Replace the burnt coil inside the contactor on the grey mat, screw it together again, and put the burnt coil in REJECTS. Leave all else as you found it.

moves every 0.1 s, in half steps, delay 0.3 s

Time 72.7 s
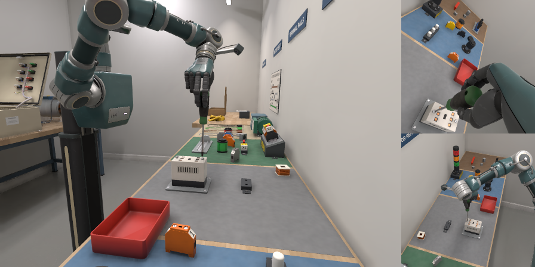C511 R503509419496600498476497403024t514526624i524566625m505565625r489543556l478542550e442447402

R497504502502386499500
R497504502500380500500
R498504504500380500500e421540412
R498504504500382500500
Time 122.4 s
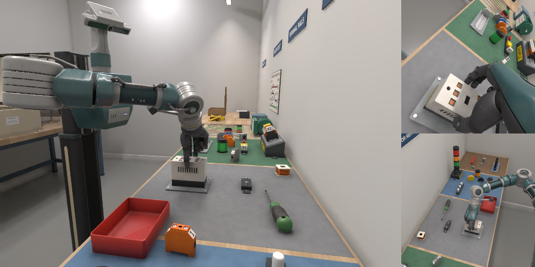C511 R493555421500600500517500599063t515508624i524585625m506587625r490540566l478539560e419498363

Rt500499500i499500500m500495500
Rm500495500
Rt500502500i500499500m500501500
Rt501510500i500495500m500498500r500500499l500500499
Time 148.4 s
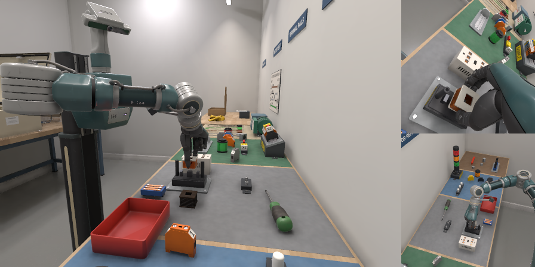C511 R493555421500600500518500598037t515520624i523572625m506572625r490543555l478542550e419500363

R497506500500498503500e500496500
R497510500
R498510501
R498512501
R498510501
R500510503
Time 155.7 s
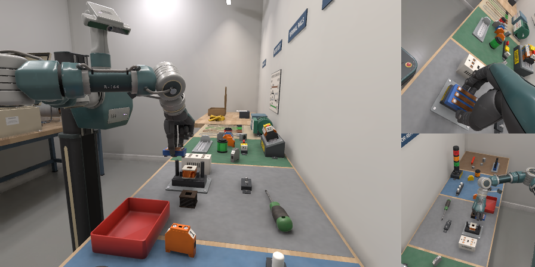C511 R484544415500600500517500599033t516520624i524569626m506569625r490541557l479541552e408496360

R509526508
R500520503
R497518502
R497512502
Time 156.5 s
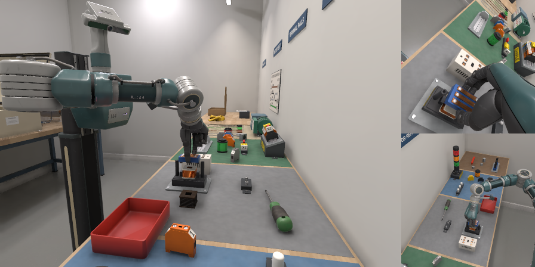C511 R493552421500600500517500599033t516520624i524569626m506569625r490543556l478542551e419499363

R500504503
R500510503
R498512501
R498510501
R498508501
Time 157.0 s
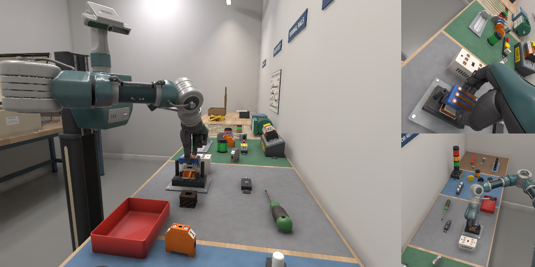C511 R493553421500600500517500599033t516520624i524569626m506569625r490543556l478542551e419499363

R500510503e500498500
R500510503
R500510503
R498510501
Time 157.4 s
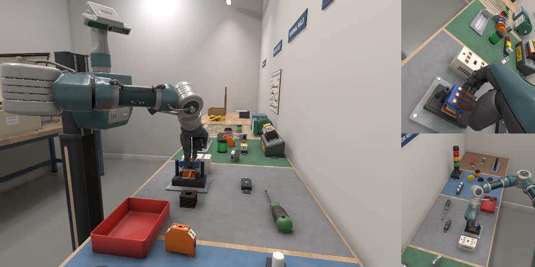C511 R493555421500600500517500599033t516520624i524569626m506569625r490543556l478542551e419500363

hold
hold
Rt501511498m500495498
Rt500505499i500497499m500498499
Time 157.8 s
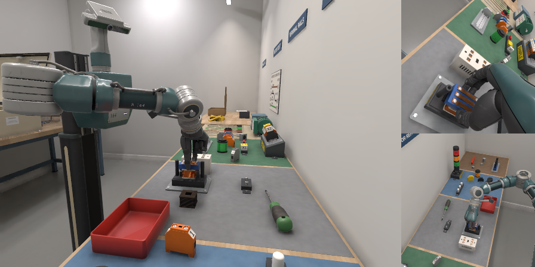C511 R493557421500600500517500599033t516520624i524569626m506569625r490543556l478542551e419500363

R500498503t500499500i500501500m500501500
R500490503t500499500m500501500
R498458504t500499500i500502500m500502500
R499428508t500498500i500503500m500502500
R504434542t500496500i500506500m500506500r500499501l500500501e519474508
R512464579498500501500t500491500i500511500m500511500r500498504l500498504e545476519
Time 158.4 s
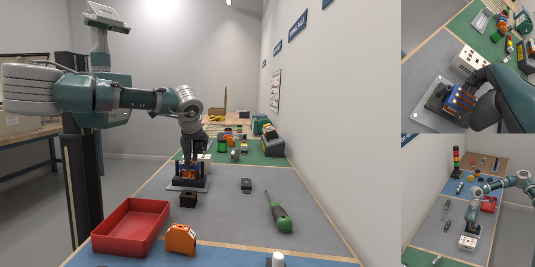C511 R493557421500600500517500599036t516519624i524570626m506570625r490543556l478542551e419500363

R516496601t500487500i500515500m500515500l500499503e561486527
R516514601t500483500i500517500m500517500r500498506l501498505e563498530
R512520589i500514500m500514500r500500504l500500503e553500527
R510518573m500509500r500500503l500500503e543502523
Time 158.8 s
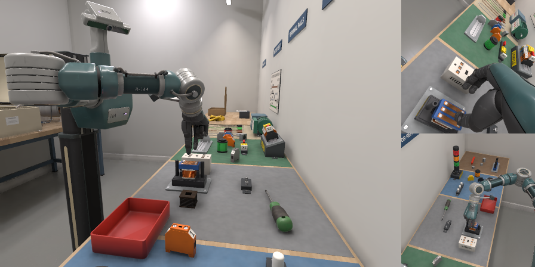C511 R494546429500600500517500599046t516515624i524576626m506576625r490542557l478541552e423495365

R507514555r500500502l500500502e532500519
R504510542r500500502
R503504523r500500502
R500502510r500500502l501500501
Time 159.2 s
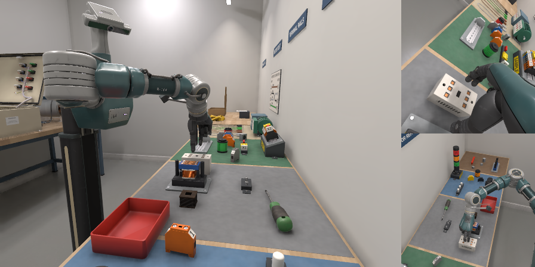C511 R498549447500600499517501599080t515499624i524594626m506594625r490541563l478540557e435495371

hold
hold
R498518501l500499501
R498536501
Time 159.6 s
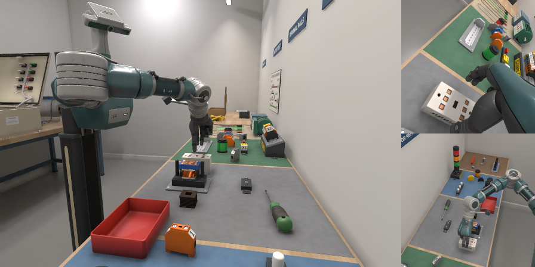C511 R498550452500600499517501599082t515498624i524595626m506595625r490541565l478540558e438494373

R497544500
R498538501
R497532502
R497524502
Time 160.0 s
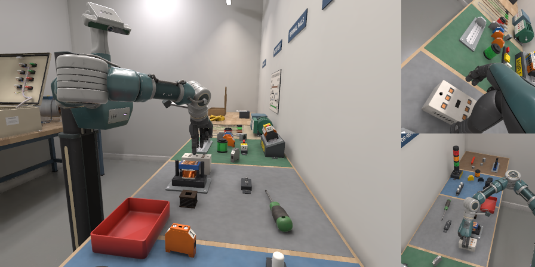C511 R498554452500600500517500599082t515498624i524595626m506595625r490541566l479539559e438496373

R498514501
R498504501502500499500
hold
hold
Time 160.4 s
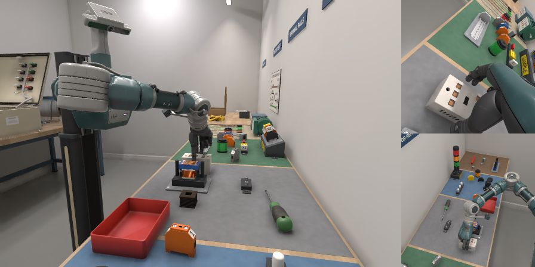C511 R498561452500600500517500599082t515498624i524595626m506595625r490541566l478539559e439500373

Rt500503500i500499500m500497500
Rt500506500i500496500m500495500
hold
Rt499505500i500496500m500495500
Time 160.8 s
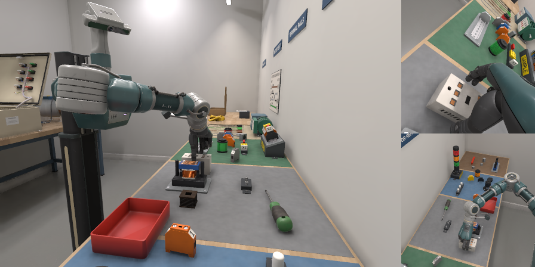C511 R498562452500600500517500599082t515498624i524595626m506595625r490541566l478539559e438501373

Rt499505500i500496500m500495500
Rt500505500m500495500
Rt500505500i500496500m500495500
Rt500505500i500496500m500495500
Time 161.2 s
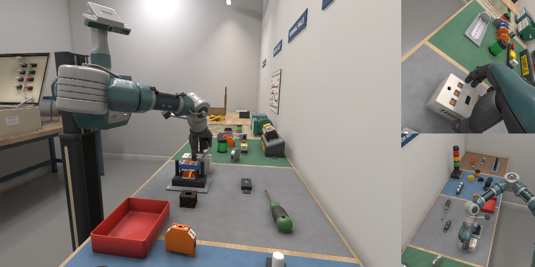C511 R498562452500600500517500599070t515504624i524590626m506589625r490541566l478539559e438501373

Rt500504500m500495500
Rt500504500i500496500m500495500
Rt500504500i500496500m500495500
Rt500499500i500496500m500500499
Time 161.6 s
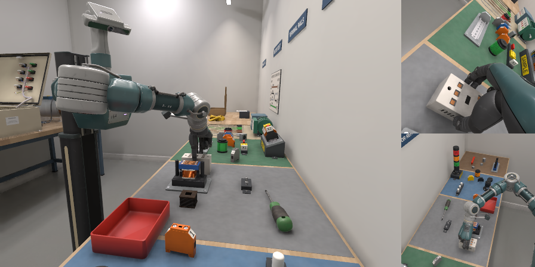C511 R498562452500600500517500599059t515510624i524586626m506583625r490541566l478539559e438501373

Ri500495500m500501500
Ri500495500
Rt500504500i500499500m500498500
Rt501513499i499497499m500494499r500500498l501501498
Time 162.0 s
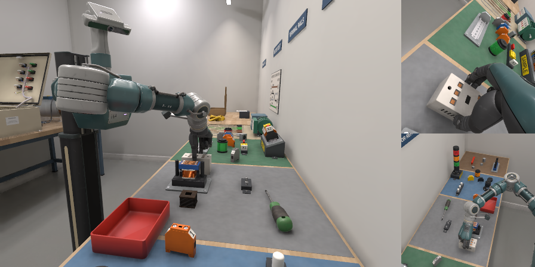C511 R498562452500600500517500599056t515510624i524581626m506581625r490541566l478539559e438501373

Rt501521498i499493499m500491498r500500497
Rt501522497i499490499m500491498l501500497
R500492503t501521497i499488499m500489498r500500497l500500497
R500460503r500500497e497478500
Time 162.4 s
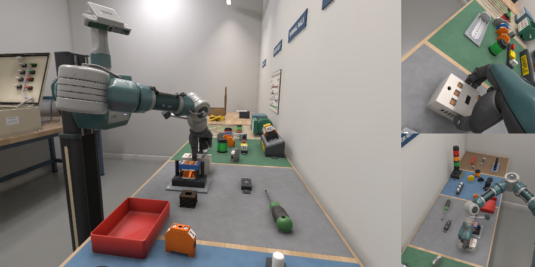C511 R498562452500600500517500599054t515511624i524581625m506581625r490541565l479539559e438501373

R500424500l500500498e493460498
R497398490r500500497l501501498
R494398472
R488426438r500501497l500501498
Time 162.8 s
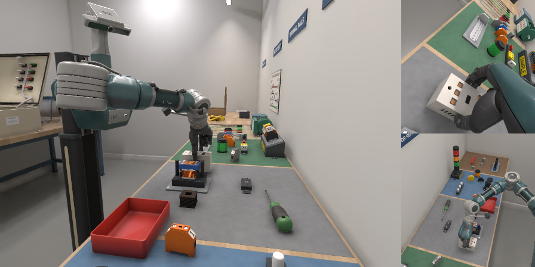C511 R498557452500600500517500599052t515512624i524580626m507580625r490540561l479540555e438499373

R485456411e441494469
R483484405e444500472
R484496416r499501498l500501498
R487504437498500501500
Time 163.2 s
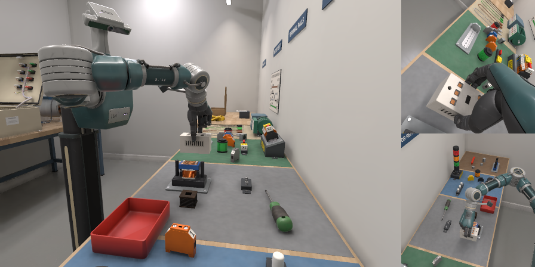C511 R497539443501600500517500599052t515512624i524580626m507580625r490541558l479541553e433492370

R491504452
R493502465
R493500475
R496500488
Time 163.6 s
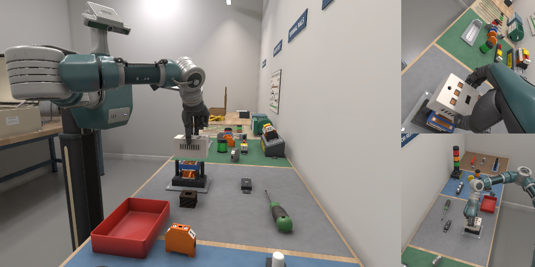C511 R494539426500600500517500599052t515512624i524580626m507580625r490542556l478542551e422493365

hold
hold
hold
R497502502
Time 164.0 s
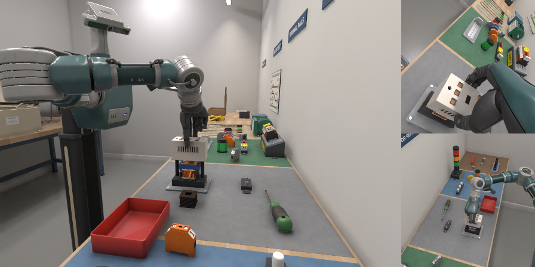C511 R493539421500600500517500599052t515512624i524580626m507580625r490542556l478542551e419494363

R496504501500502500500
R496512501
R498518501
R500528503
R500534503
